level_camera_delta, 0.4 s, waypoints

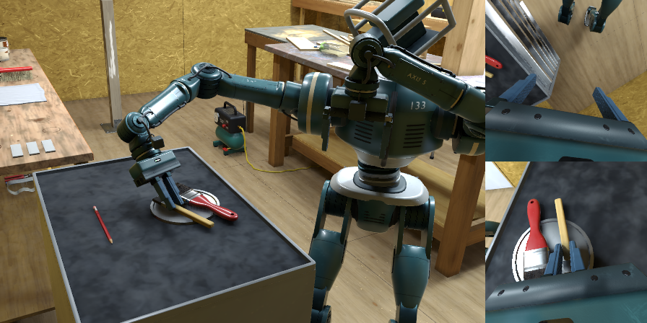R -148 559 1001, 51 74 -43, -64 -1 -77, 16. L 248 389 955, 0 100 0, 96 0 -30, 110. Camera 584, 1 41 91, 100 -2 0

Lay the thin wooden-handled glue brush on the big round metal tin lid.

R500497500500500500513 L500500500
